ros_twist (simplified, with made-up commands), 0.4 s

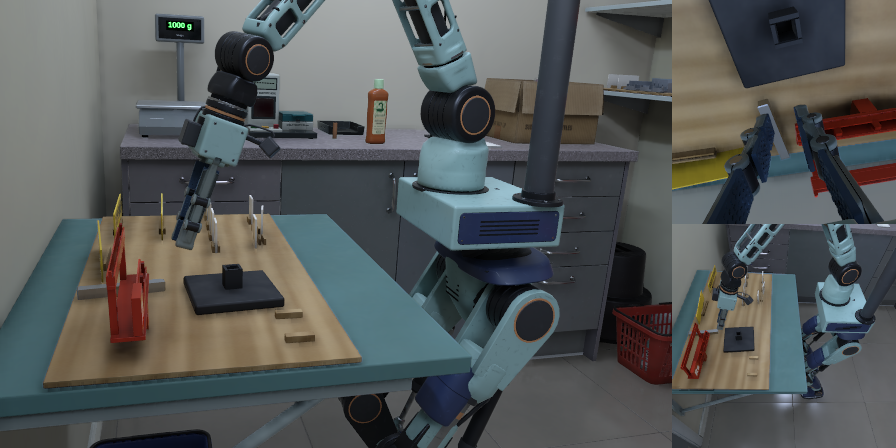R 548 158 112, 32 5 -95, -14 99 0, 26. Base. Camera 583 1109 380, -27 -93 -26, -96 27 5

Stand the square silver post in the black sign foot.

twist: {linear: {x: 0.032, y: -0.022, z: -0.014}, angular: {x: 0.00, y: -0.01, z: 0.00}}
gripper: {position: 0.026}
cmd_vel: {linear: {x: 0.000, y: 0.000}, angular: {z: 0.000}}
